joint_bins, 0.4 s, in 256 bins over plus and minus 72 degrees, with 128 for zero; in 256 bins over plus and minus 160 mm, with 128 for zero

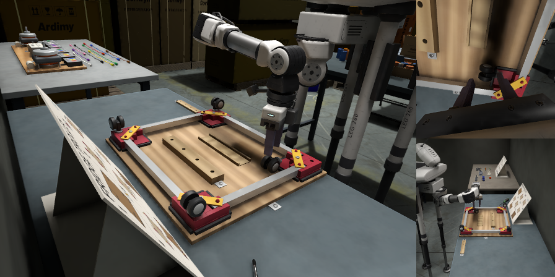R joints 27 107 -83 131 -73 84 -23, 508 233 75, 0 0 -100, -79 -61 0, 49. Torso joints 548. Base. Camera 917 778 420, -34 -83 -45, -93 36 5

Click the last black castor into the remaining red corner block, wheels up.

128 129 129 131 129 127 197 115 128 128 128 128
